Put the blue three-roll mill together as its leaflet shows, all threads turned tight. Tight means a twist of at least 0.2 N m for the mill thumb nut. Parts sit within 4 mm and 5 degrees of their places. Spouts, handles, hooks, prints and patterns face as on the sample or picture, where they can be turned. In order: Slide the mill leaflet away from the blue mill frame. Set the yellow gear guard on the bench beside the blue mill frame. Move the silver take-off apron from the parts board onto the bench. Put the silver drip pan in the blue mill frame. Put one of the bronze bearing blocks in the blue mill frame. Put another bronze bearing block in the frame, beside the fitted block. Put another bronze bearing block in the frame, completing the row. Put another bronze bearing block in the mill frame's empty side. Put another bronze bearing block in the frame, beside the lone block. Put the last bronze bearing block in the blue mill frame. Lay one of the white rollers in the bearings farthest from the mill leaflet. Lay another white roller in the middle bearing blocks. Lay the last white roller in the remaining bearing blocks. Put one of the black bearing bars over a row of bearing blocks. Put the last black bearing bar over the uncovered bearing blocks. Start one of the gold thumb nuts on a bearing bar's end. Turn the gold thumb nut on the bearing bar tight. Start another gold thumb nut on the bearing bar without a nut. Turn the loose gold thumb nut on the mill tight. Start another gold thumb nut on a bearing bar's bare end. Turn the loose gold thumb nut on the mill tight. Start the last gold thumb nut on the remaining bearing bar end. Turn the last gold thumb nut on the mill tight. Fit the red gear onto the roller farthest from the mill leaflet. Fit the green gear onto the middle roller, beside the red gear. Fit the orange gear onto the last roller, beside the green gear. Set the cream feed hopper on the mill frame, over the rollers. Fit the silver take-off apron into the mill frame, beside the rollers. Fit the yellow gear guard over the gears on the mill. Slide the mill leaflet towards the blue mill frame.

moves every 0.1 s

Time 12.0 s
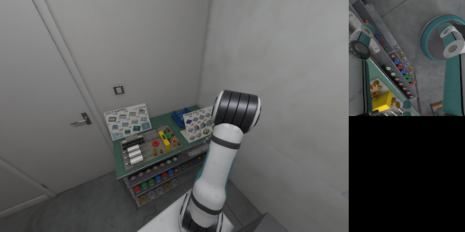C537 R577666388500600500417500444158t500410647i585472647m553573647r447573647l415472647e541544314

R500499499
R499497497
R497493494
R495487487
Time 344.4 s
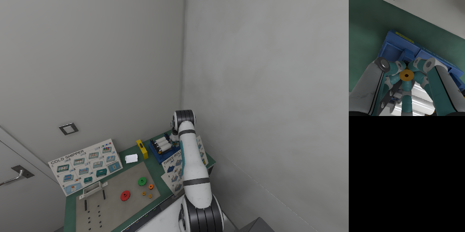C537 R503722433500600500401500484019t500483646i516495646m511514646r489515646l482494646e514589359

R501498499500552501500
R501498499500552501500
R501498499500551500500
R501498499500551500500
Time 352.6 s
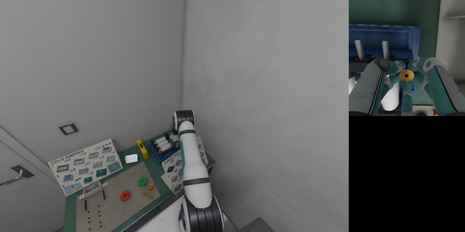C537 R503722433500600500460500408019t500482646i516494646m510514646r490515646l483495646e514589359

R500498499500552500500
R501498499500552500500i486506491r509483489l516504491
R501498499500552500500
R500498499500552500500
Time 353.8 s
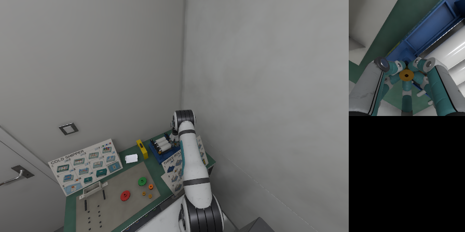C537 R503723433500600500467500594020t500482646i516495646m510514646r489515646l483494646e514589359

R502498499500552500500
R502498499500552501500
R501498499500551501500
R501498499500551500500
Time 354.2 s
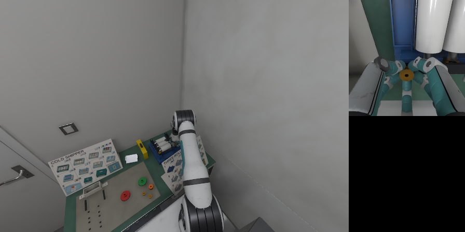C537 R503723433499600500544500590019t500482646i516495646m510514646r490515646l483494646e514589359

R501498498500552500500
R501498498500552500500
R501498498499552500500
R501498498500552500500
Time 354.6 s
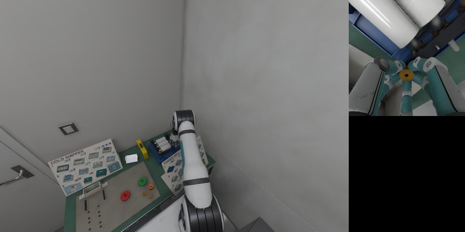C537 R503723433500600500595500532019t500482646i516495646m510514646r490515646l483494646e514589359

R501498498500552500500
R501498498500552500500i486507491r507483490l516504491
R501498498500552500500
R501498498500552500500
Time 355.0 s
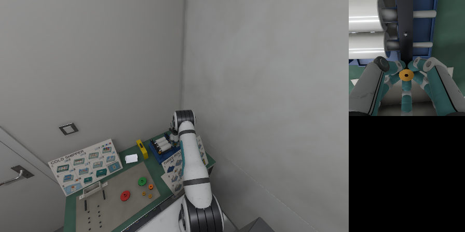C537 R503723433500600500589500454019t500482646i516495646m510514646r489514646l483494646e514589359

R501498498500552500500
R500498498500551500500t500512493m492488492r508484490l515504491
R500498498500538500500t500506497i493503496m496494496r504492496l508502496
R500498499500517500500t500499500i500500501m501500500r501500500l500501500
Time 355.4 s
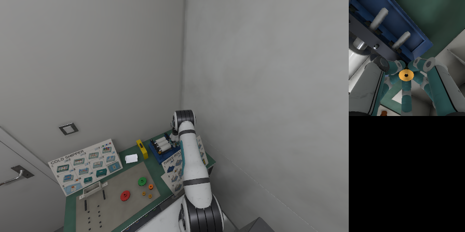C537 R503723433500600500537500407020t500482646i516495646m510514646r489514646l483494646e514589359

Ri501500500r500501500l499500500
R500498499m500501500r499500500
Rt500500499i501500499m500501499r499500499l500499499
Rt500499499i501500499m501501499r499501499l499499499
Rt500495500i505499500m503504500r497504500l495498500
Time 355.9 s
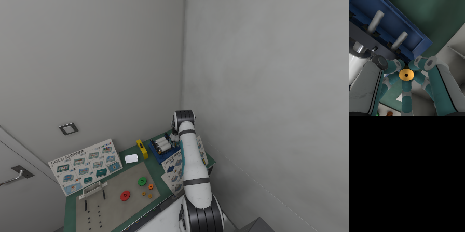C537 R503722433500600500534500406025t500479646i519494646m511516645r488517646l481493646e514589359

Rt500494500i506498500m504505501r496505500l494498500
Rr497504500l495499501
Rt500498500i503499501r499502500l498500501
hold
R501498499
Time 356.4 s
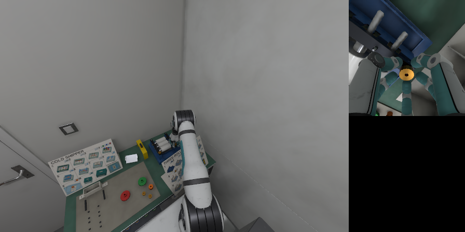C537 R503722433500600500534500406036t500474646i524492647m515521647r485521646l475492647e514589359

R501498499500486500500
R500499499500465500500
R500499499500453500500
R500499498500449500500
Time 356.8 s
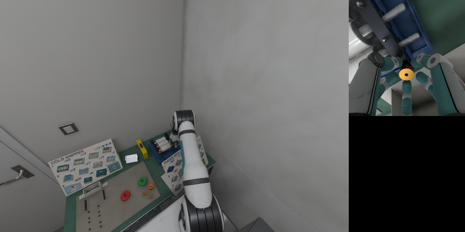C537 R503722433500600500572500430036t500474646i525492647m515521647r485521646l476492647e514589359

R500499498500448500500
R500499499500448500500
R501499500500449500500
R501499499500449501500
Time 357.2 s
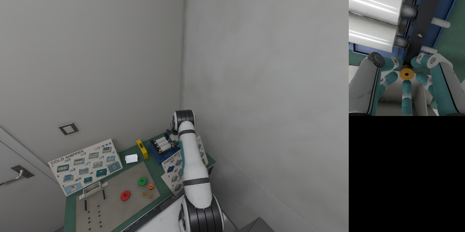C537 R503722433500600500600500502036t500474646i525492647m515521647r485521646l476492647e513589359

R500499499500448501500
R500498499500448500500
R500499499501448500500
R500499499501449500500
